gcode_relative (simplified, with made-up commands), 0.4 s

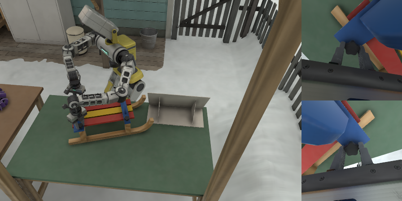R 434 142 166, 0 0 -100, 58 -81 0, 33. L 539 362 165, 0 0 -100, -98 -21 0, 33. Base. Camera 824 1370 1318, -47 -54 -69, -77 64 2

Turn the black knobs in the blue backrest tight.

T1 G91 G1 X0.0 Y0.0 Z0.0 A0.1 B0.0 C-24.4 S47.8
T2 G91 G1 X-0.7 Y-0.5 Z0.8 A0.1 B-0.1 C-47.6 S27.8
